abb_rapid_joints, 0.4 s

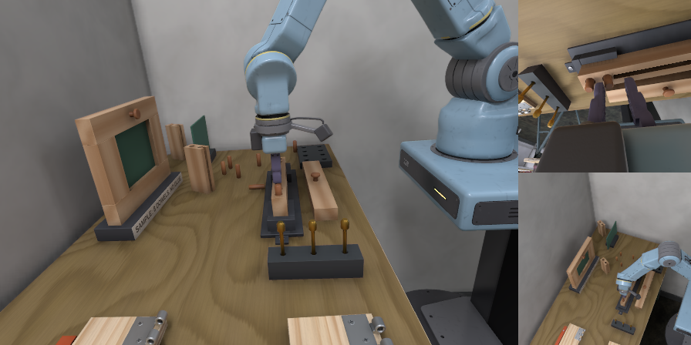R joints -18 36 1 112 -9 37 9, 508 159 99, 0 1 -100, 1 -100 -1, 26. Torso joints 530. Base. Camera 484 706 328, 10 -92 -37, -99 -7 -9
MoveAbsJ [-18.0,36.4,1.4,111.8,-9.4,36.6,9.0], vmax, fine, tool0;
g_MoveTo 26.4;
Set_torso [530.4];
Set_base [0.0,0.0,0.0];

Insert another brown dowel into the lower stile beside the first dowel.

MoveAbsJ [-14.5,36.7,3.6,111.1,-8.5,38.0,5.3], vmax, fine, tool0;
Set_base [-0.1,0.9,0.1];
